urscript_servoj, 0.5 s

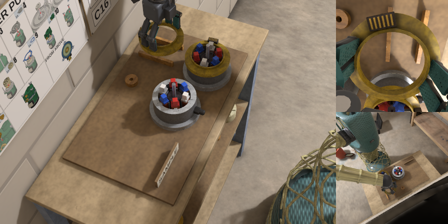R joints 140 29 27 110 -53 -52 73, 701 -215 130, 1 0 -100, -49 -87 0, 98. Torso joints 557. Camera 489 718 1105, 13 -56 -82, -99 -15 -5
servoj([2.4432, 0.5092, 0.4670, 1.9264, -0.9177, -0.9067, 1.2710])
rq_move(31)
set_torso([0.557])

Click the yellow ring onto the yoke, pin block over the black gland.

servoj([2.4448, 0.4520, 0.6215, 1.9743, -0.9058, -0.9585, 1.0839])
rq_move(53)
